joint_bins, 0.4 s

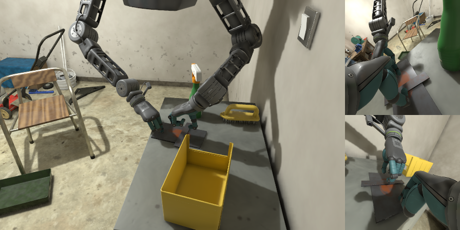R joints 38 4 -98 73 -157 12 -140, 306 240 17, -13 40 -91, 45 84 30, 0, tips 21 44 80, 17 46 124, 6 44 74, -10 40 66. L joints -33 26 12 110 67 -76 -85, 258 313 33, -1 -1 -100, -24 97 -1, 26, tips 17 -19 107, 16 -75 108, 6 -44 74, -10 -40 66. Torso joints 598. Base. Camera 900 729 595, -68 -49 -55, -58 81 -2

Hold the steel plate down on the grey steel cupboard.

128 127 128 126 128 127 128 0 128 128 128 128 129 128 128 128 128 128 128 128 131 128 126 122 128 130 125 70 128 128 128 128 128 128 128 128 128 128 128 128 128 128 128 128
